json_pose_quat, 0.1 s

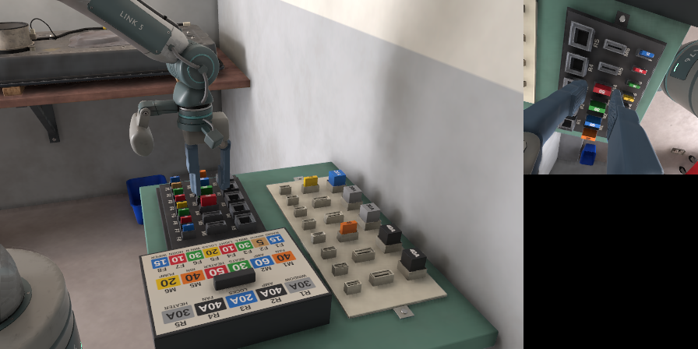R 414 181 885, -1 0 -100, -98 -18 1, 38. Base. Camera 449 -644 1336, 10 88 -46, 99 -11 0
{"arm": {"position": [0.414, 0.181, 0.885], "rotation": [0.001, 0.770, -0.639, -0.003], "gripper": 0.038}, "base": [0.000, 0.000, 0.000]}

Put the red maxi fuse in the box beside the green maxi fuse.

{"arm": {"position": [0.433, 0.183, 0.896], "rotation": [0.002, 0.770, -0.639, -0.004]}}
